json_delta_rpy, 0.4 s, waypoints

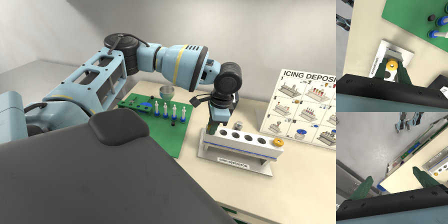R 349 -314 1305, 0 0 -100, 0 100 0, 110. L 465 204 1015, 0 0 -100, 75 67 0, 28. Base. Head 48 43. Camera 115 62 1408, 49 55 -68, 75 -67 0

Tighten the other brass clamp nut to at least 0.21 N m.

{"right": {"position": {"x": 0.2, "y": 0.3, "z": -0.4}}, "left": {"position": {"x": 0.8, "y": 0.8, "z": 0.1}, "rotation": {"roll": 0.0, "pitch": 0.0, "yaw": -48.8}, "grip": 0.15}, "base": {"forward": -0.1, "left": 0.1, "turn_left": 0.0}, "head": {"pan": -0.1, "tilt": 0.0}}
